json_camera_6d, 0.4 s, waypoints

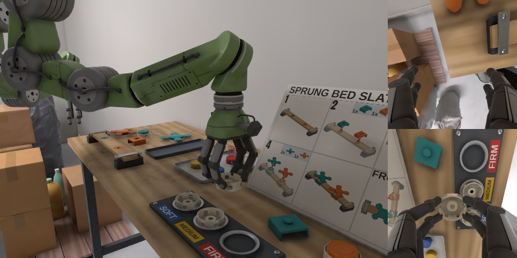R 74 102 636, 3 97 25, -85 15 -51, 39, tips 19 -28 146, 18 27 146, -18 27 146, -18 -28 146. L -538 -48 1352, 3 97 23, 31 21 -93, 126, tips 18 74 147, 18 -74 147, -18 -74 147, -18 74 147. Base. Camera 347, -3 -97 -24
{"right": {"position": [0.074, 0.102, 0.636], "rotation": [0.530, 0.194, -0.826, -0.848, 0.154, -0.508], "gripper": 0.039, "thumb": [0.019, -0.028, 0.146], "index": [0.018, 0.027, 0.146], "middle": [-0.018, 0.027, 0.146], "ring": [-0.018, -0.028, 0.146]}, "left": {"position": [-0.538, -0.048, 1.352], "rotation": [0.949, -0.103, 0.296, 0.312, 0.212, -0.926], "gripper": 0.126, "thumb": [0.018, 0.074, 0.147], "index": [0.018, -0.074, 0.147], "middle": [-0.018, -0.074, 0.147], "ring": [-0.018, 0.074, 0.147]}, "base": [0.000, 0.000, 0.000]}

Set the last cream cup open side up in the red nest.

{"right": {"position": [0.082, 0.134, 0.547], "rotation": [0.529, 0.184, -0.828, -0.848, 0.152, -0.508], "gripper": 0.024, "thumb": [0.018, -0.011, 0.141], "index": [0.018, 0.005, 0.139], "middle": [-0.018, 0.003, 0.138], "ring": [-0.018, -0.004, 0.138]}, "left": {"position": [-0.538, -0.048, 1.352], "rotation": [0.949, -0.103, 0.297, 0.312, 0.212, -0.926], "gripper": 0.126, "thumb": [0.018, 0.074, 0.147], "index": [0.018, -0.074, 0.147], "middle": [-0.018, -0.074, 0.147], "ring": [-0.018, 0.074, 0.147]}, "base": [0.000, 0.000, 0.000]}
